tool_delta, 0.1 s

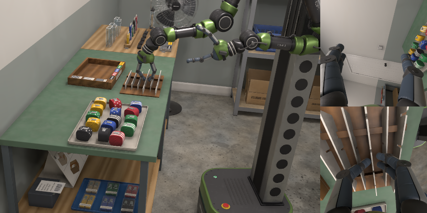R -14 805 1969, 11 99 -1, 99 -11 -10, 12, tips 0 -15 145, 12 14 147, -12 14 147. L 181 502 1632, -98 -18 -9, -18 98 -2, 126, tips 0 75 145, 12 -74 147, -12 -74 147. Base. Camera 845, 3 44 90, 100 -7 0

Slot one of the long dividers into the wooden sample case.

R500500500500500500501t500500500i500500500m500500500 L500500500
